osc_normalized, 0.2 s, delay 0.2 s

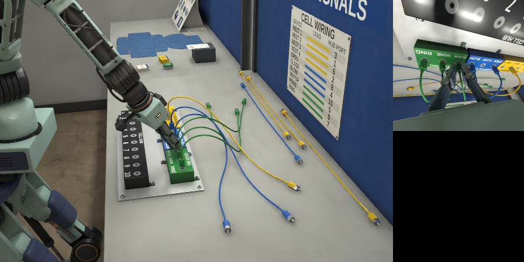R 484 -30 76, 41 32 -86, -61 79 1, 15. Base. Camera 525 -1164 687, 2 89 -45, 100 -4 -3

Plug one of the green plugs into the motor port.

[0.000, 0.000, 0.000, -0.002, 0.004, 0.000, 0.61, 0.000, 0.000, 0.000]
